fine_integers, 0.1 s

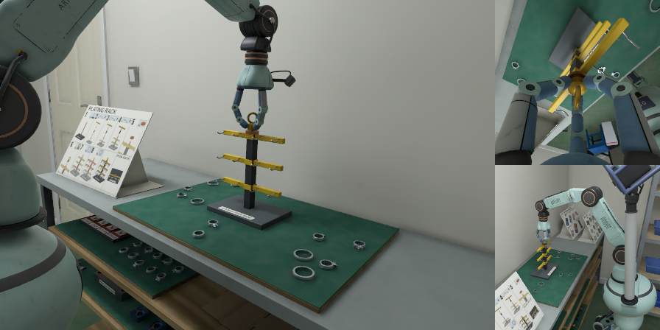R 529 -52 265, -1 1 -100, -99 -11 1, 21, tips 0 -19 146, 15 9 146, -17 9 146. Base. Camera -156 -604 356, 75 62 -23, 64 -76 4
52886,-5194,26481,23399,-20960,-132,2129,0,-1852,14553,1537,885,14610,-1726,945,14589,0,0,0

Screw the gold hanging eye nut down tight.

52908,-5085,26581,23580,-20754,-133,668,0,-851,14103,186,235,13910,-426,-5,13889,6,1,0
